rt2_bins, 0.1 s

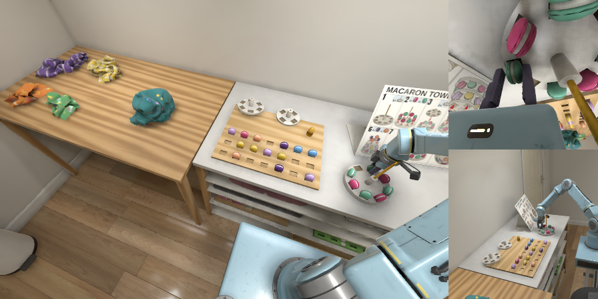R 559 -227 39, 0 -1 -100, -97 25 0, 32. Base. Camera 8 209 712, 54 20 -82, 34 -94 0

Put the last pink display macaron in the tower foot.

0 129 128 136 128 128 128 143 128 128 128
